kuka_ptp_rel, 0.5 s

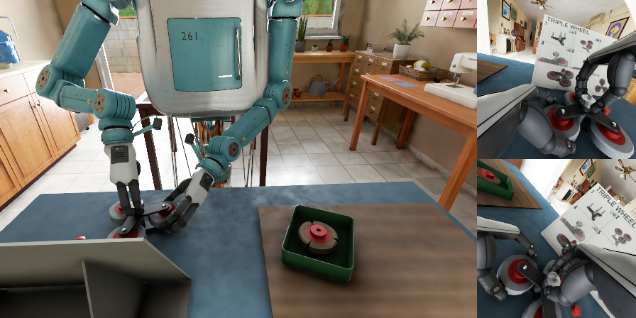R joints 17 38 -44 112 11 -66 46, 420 -186 73, -1 1 -100, 99 11 -1, 23, tips 15 28 124, 24 66 125, 6 66 125. L joints 9 -2 -45 72 -8 -15 80, 405 -127 27, 9 -82 -57, -99 -12 1, 72, tips 15 -5 124, 24 -91 126, 6 -93 125. Torso joints 414. Base. Camera 904 -17 437, -87 12 -48, 14 99 -1

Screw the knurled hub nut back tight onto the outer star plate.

R: PTP_REL {A1 -1.27, A2 -22.15, A3 6.04, A4 -8.40, A5 -26.37, A6 -29.76, A7 29.38}
R: GRIP(7.6)
L: PTP_REL {A1 -0.03, A2 -0.06, A3 0.03, A4 -0.02, A5 -0.07, A6 -0.01, A7 -0.02}
L: GRIP(56.6)
